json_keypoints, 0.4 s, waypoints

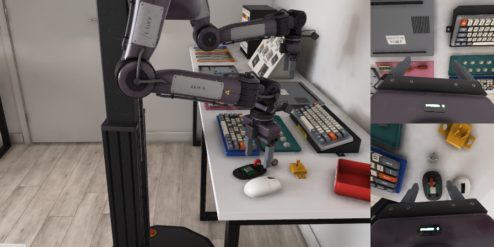R 321 -139 864, -1 0 -100, 56 -83 0, 73. L 488 372 985, 0 0 -100, 0 -100 0, 110. Base. Camera 180 -1068 1386, -7 91 -41, 100 8 0
{"right": {"points": [321.7, -138.8, 983.8, 294.7, -100.5, 864.0, 347.1, -177.1, 863.6]}, "left": {"points": [488.2, 372.7, 1105.5, 487.9, 307.3, 985.7, 488.0, 437.3, 985.3]}, "base": [0.0, 0.0, 0.000]}

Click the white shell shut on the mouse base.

{"right": {"points": [324.5, -190.1, 1007.3, 298.0, -152.1, 887.3, 350.3, -228.7, 887.4]}, "left": {"points": [488.0, 373.2, 1105.7, 487.9, 308.1, 985.8, 487.9, 438.1, 985.6]}, "base": [0.6, 0.2, 0.000]}
